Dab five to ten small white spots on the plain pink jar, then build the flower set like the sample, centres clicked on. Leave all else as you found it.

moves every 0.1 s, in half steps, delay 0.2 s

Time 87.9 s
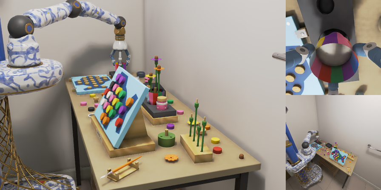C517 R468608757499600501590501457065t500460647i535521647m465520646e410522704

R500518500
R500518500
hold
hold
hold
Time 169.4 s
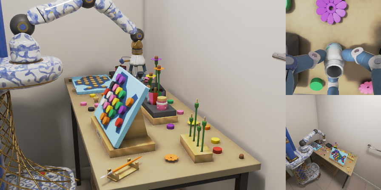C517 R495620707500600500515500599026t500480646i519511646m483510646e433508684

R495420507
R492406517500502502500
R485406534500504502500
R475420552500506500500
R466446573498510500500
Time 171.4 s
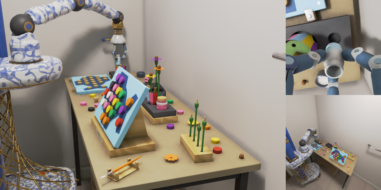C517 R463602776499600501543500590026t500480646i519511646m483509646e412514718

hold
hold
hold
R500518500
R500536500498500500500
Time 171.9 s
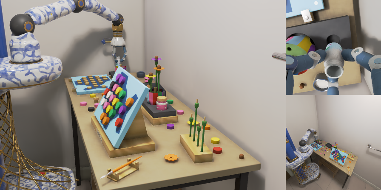C517 R463605777500600501543499590026t500480646i519511646m483509646e412516718

R500536500
R500526498
R500520498i485490492m516492492
R500518500
R500520500
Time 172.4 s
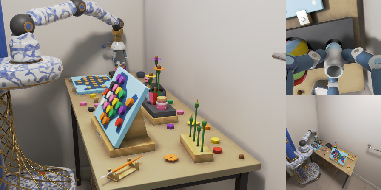C517 R463613776499600500543500590026t500480646i519511646m483510646e413521719

R500520500
R500518500
R500516500
R500510500
hold
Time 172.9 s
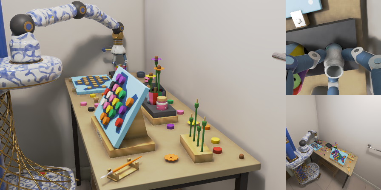C517 R463617777499600500543500590026t500480646i519511646m483510646e414524720

hold
hold
hold
Rt500506498i492495497m508496497
Rt500499500i499500500m501500500
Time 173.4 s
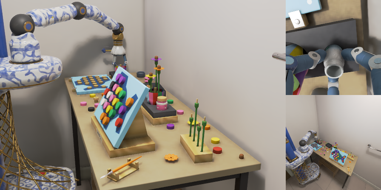C517 R463618777499600500543500590026t500480646i519511646m483510646e414525720

Ri501500500m499500500
Rt500499500i501501500m499501500
Rt500498500i502501500m498501500
Rt500498500m498502500
Rt500497499i503502499m497502499
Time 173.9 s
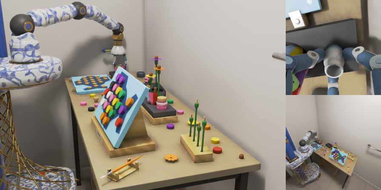C517 R463618777499600500543500590030t500478646i521512646m481511647e414525720

Rt500497500i502501500m496502500
Ri501501500
hold
Rt500499500m499501500
Rm499501500
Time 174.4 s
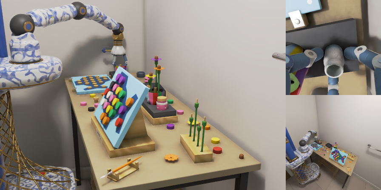C517 R463618777499600500543500590037t500474646i524514646m477513647e414525720

Rt500499500
hold
hold
R500476500
R500452498i501500500
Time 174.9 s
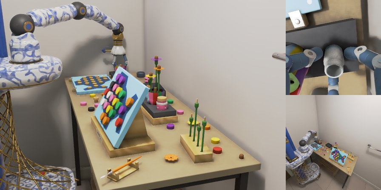C517 R463618777499600500543500590039t500473646i524514646m476514647e414525720

R495438493
R486434486e483432492
R465446462e472404484
R445466435e466388470
R448484412
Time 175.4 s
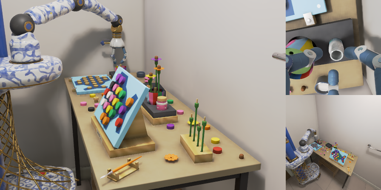C517 R459604773500600501543499590039t500473646i524514646m476514647e410508717

R464498402
R478506396
R485506393
R489506392498502502500
R493506392
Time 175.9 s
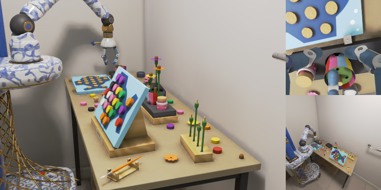C517 R450603749500600501543499590039t500473646i525514646m476514647e405489707

R493508394
R493508394
R495508392
R497506393
R495506394498502500500
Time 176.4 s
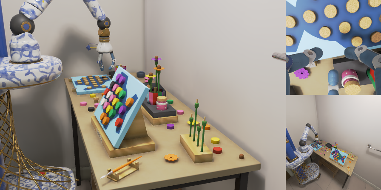C517 R448605720499600501544499590039t500473646i525514646m476514647e407479693

R495508394
R495508394
R495508394
R496506396
R496508396500502500500
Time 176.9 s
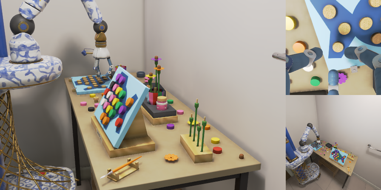C517 R447607690499600500544500590039t500473646i525514646m476514647e410474678

R496508396
R495506394
R496506396
R497506402
R497506418
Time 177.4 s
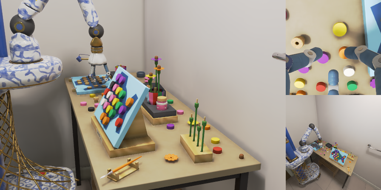C517 R446609658499600501545500589039t500473646i525514646m476514647e413472657

R496504442
R498502470
hold
hold
hold
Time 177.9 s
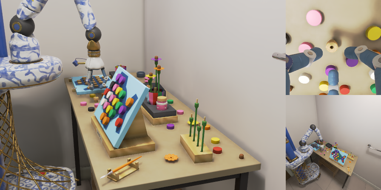C517 R445610645499600500545500589039t500473646i525514646m476514647e413473648

hold
R502520498
R501538496
R503546495
R504544497
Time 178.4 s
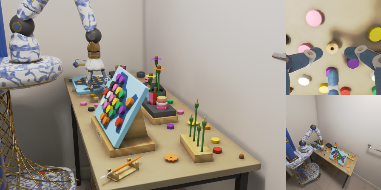C517 R445613645499600500545500589039t500473646i525514646m476514647e414474648

R502540498
R500532500500500498500
R498518500
hold
hold
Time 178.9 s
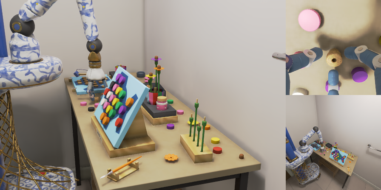C517 R445624644499600500545500589039t500473646i525514646m476514647e423483647

hold
Rt500504500i496498500m504497500
hold
Rt500504500m504497500
Rt500504500i496498500m505498500
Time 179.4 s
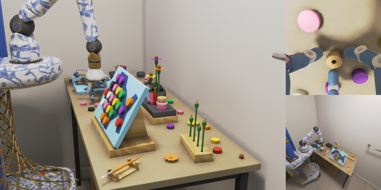C517 R445624644500600500545500589036t500474646i523513646m478513647e423483647

Rt500504500i496498500m505498500
Rt500504500i496498500m505498500
Rt500504500i496498500m505497499
Rt500504500i496498500m505497499
Rt500501500i498499499m503498499
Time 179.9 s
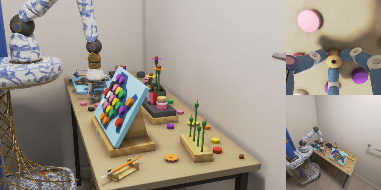C517 R445624644500600500545500589024t500480646i518510646m484510647e423483647

Rt500506497i491495495m509495495
Rt500510495i485492492m515491492
Rt500512494i484491491m517491490
Rm516492491
hold
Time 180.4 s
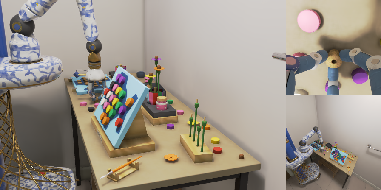C517 R445624644500600500545500589020t500482646i516509646m486508646e423483647

hold
R501474504
R496448513
R482446543
R472456575
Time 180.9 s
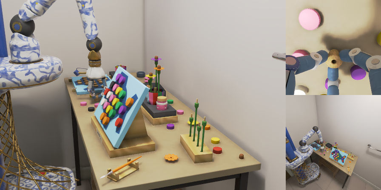C517 R445620645500600500545500589019t500483646i516509646m486508646e422481647

R469470595
R470480603e473482580
R474486605500500502500e475490580
R480486608
R489486609
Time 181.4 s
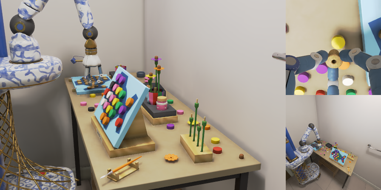C517 R437611671500600500545500589019t500483646i516509646m486508646e410471667

R495486610500498500500
R501486611i485491492m516494492
R507488608
R511488610
R515488609
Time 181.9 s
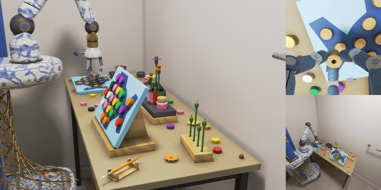C517 R437607701500600499545501589019t500483646i517509646m486508646e403472685

R521488608502498502500
R527488607
R531488605
R533488607
R537488606
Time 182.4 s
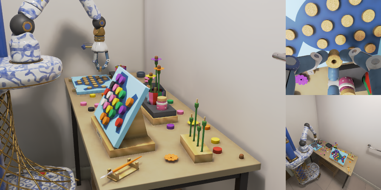C517 R443603730498600500544501590019t500483646i517509646m486508646e402479698

R540490601
R544490601
R546490601
R550490598
R549490594502498500500
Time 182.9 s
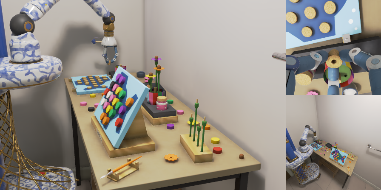C517 R454600759498600499544501590019t500483646i517509646m486508646e406494711

R541492577
R530496554
R516496528
hold
hold
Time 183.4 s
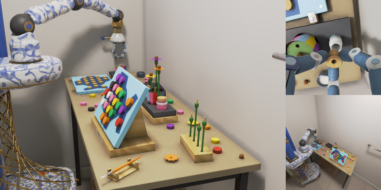C517 R463599776498600499543501590019t500483646i517509646m486508646e411513718

hold
R502518500
R500536500
R500536500
R500524498
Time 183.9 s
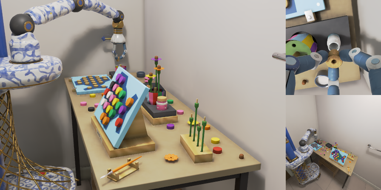C517 R463603777498600500543501590019t500483646i517509646m486508646e412516719

R500518498
R500516500
R500510500
hold
hold
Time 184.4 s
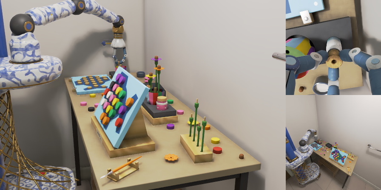C517 R463607777498600500543500590019t500483646i517509646m486508646e412519719

hold
Ri484492491m515493492
hold
hold
R500500500
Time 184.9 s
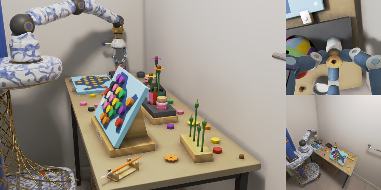C517 R463607777498600500543500590019t500483646i517509646m486508646e412519719

Rt500505498i492496497m508496497
Rt500499500i500499500m501500500
Ri501500500m499501500
Rt500498500i501501500m499501500
R500500500t500498500i501501500m498501500
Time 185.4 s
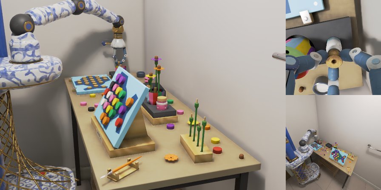C517 R463607777498600500543500590021t500481646i518509646m485509647e412519719

Rt500498500i502501500m498501500
Rt500497500i503502500m497502500
Rt500498500i502501500m496502500
Rt500498500i501501500m496502500
hold
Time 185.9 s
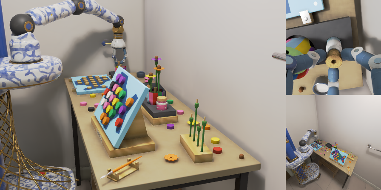C517 R463607777498600500543501590029t500478646i521511646m482511646e412519719

Rt500499500
hold
hold
R500484500
R498470500t500501500i498499500m502499500
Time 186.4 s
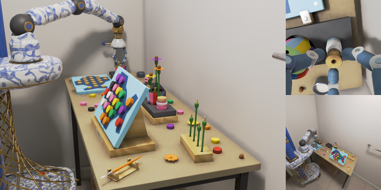C517 R463607777498600500543501590032t500476646i521512646m479512647e412519719

R498478498t500504500i496498500m504497500
R498494498
Ri496498500m504497500
Rt500504501i496498500m504498500
R500498500i496498500m504498500
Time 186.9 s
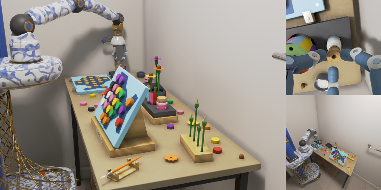C517 R463604776498600500543500590025t500480646i518510646m482510647e412516719

Rt500504500i496498500m505498500
Rt500505500i496498500m505498500
Rt500505500i496498500m505497500
R500500500t500505500i496498500m505497500
Rt500505500i496498500m505497500
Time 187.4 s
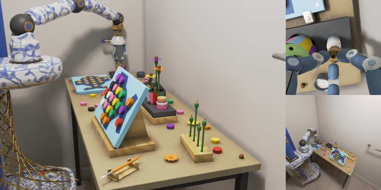C517 R463603777498600500543501590011t500486647i512507647m489507647e412516719

Rt500505500i496497500m505497500
Rt500505500i496497500m505497500
Rt500505500i495497500
R500500500t500503498i496498498m505497497
R500506500t500506498i494497497m507496496
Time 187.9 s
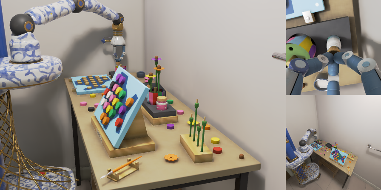C517 R463603777498600500543501590000t500492648i508504648m494504648e412516719

R500514500t500506497i494496496
R500518500i494497497
R500522498t500509495i489494493m511493493
R500526498t500519489i477487484m523486483
R500526500500500500500t500527482i468482472m532481471
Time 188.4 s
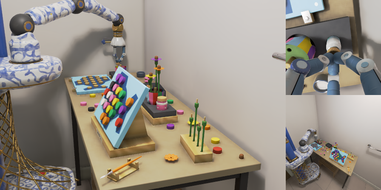C517 R463605777499600500543500590000t500493647i507504647m495504647e412517719

R500526500t500527481i468482471m532481470
R498530498t500525482i469483473m531481472
Rt500522486i473485478m527483477
R500530500t500522485i472485477m528483476
Rt500523485i471484476m528482475
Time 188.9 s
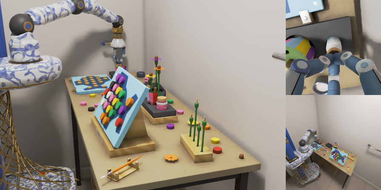C517 R463607777500600501543499590000t500495646i506503646m496504646e412518719

Rt500524484i470484475m529482474
Rt500525483i470483474m530481473
Ri469483473m531481472
R498534498t500526482i469483472m531481471
R498536498
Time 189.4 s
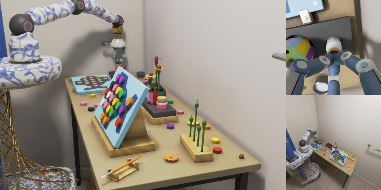C517 R463607777499600501543499590000t500495646i506503646m496503646e412519719

hold
Rt500525483i469483473m531481472
Rt500522486i473485478m527483477
Rt500518490i477488484m523485483
Rt500519489i476487483m523485482
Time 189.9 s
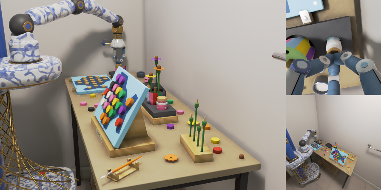C517 R463607777500600501543499590000t500495646i506503646m496504646e412519719

R500532500t500519488i475487481m524485481
R498514500t500520487i475486480m525484479
R500488498
R504456485t500513491i482490486m517489486
R510426468t500499497i497499495m502498495
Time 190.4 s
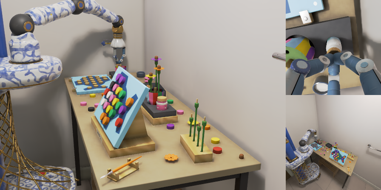C517 R463607777499600500543500590000t500494646i506503646m496504646e412518719

R517424445t500490500i508505500m491504500e494424471
R526432426500502500500t500490501i509506501m490505501
R530440413
R530446409t500496501i504503501
R530450409498500500500
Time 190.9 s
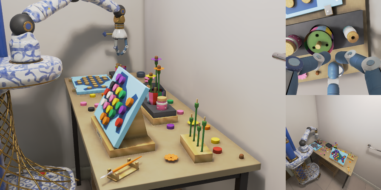C517 R468590763499600501544499590013t500485646i513507646m488507646e411502712

R532450409498502500500
R532450409
R532450407
R530450407
R530450409
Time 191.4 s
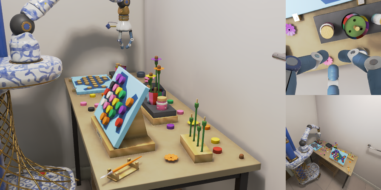C517 R476576738499600501545499589018t500483647i515509646m485508647e412486698

R532450411498502498500
R532450411
R530450409
R528452413
R525462432500502500500
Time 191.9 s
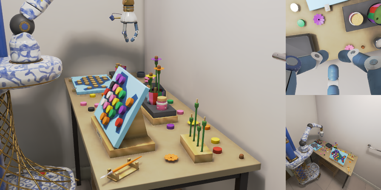C517 R484562713500600500545500589018t500483647i515509646m485508647e411478685

R518472451
R509486475
hold
hold
hold
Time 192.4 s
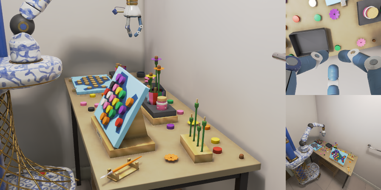C517 R489554699500600500546500589019t500483647i515509646m485508647e412475677

hold
hold
B500496500
B500489500
B500481500
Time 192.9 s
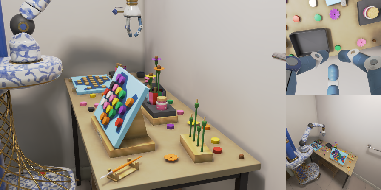C517 R489554699500600500546500589019t500483647i515509646m485508647e412475677

B500474500
B500467500
B500460500
B500455500
B500450500
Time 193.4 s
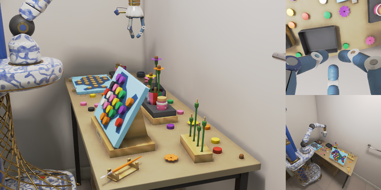C517 R493554686500600500546500589019t500483647i515509646m485508647e415475667

B500446500
B500443500
B500441500
B500440500
B500440500
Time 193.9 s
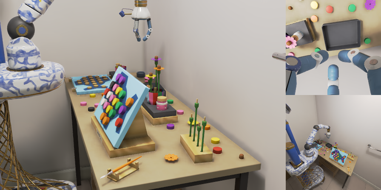C517 R503554655500600500546500589019t500483647i515509646m485508647e426475634

B500441500
B500444500
B500447500
B500452500
B500457500
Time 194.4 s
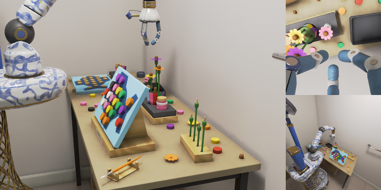C517 R512554625500600500546500589019t500483647i515509646m485508647e435475603

B500462500
B500468500
B500475500
B500483500
B500491500
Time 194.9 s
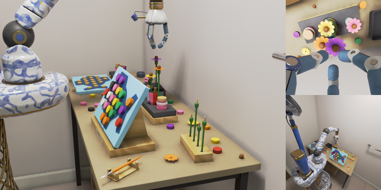C517 R518554607500600500546500589019t500483647i515509646m485508647e440475587

hold
hold
hold
hold
R507500477
